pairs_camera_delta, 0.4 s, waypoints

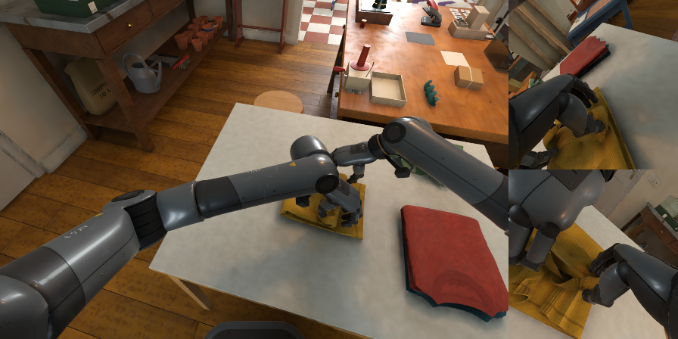R 252 28 697, 1 63 78, -95 -23 20, 38, tips 17 20 123, 26 74 125, 6 74 124, -15 74 121. L 212 126 621, 0 62 79, -96 -21 16, 37, tips 17 -20 123, 26 -73 125, 6 -73 124, -15 -74 121. Base. Head 0 52. Camera 1354, 0 -62 -79

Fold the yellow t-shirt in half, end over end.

R: position x=+86 y=+20 z=-22 rotation rx=-2.3 ry=+4.4 rz=-3.9 grip=-1 thumb thumb_x=+0 thumb_y=+0 thumb_z=+0 index index_x=+0 index_y=+1 index_z=+0 middle middle_x=+0 middle_y=+0 middle_z=+0 ring ring_x=+0 ring_y=+0 ring_z=+0 | L: position x=+86 y=+15 z=-17 rotation rx=-2.4 ry=+4.4 rz=-4.0 grip=-1 thumb thumb_x=+0 thumb_y=+0 thumb_z=+0 index index_x=+0 index_y=+0 index_z=+0 middle middle_x=+0 middle_y=+0 middle_z=+0 ring ring_x=+0 ring_y=+0 ring_z=+0 | base forward=+0 left=+0 turn_left=+0.0 | head pan=+0.1 tilt=+0.0
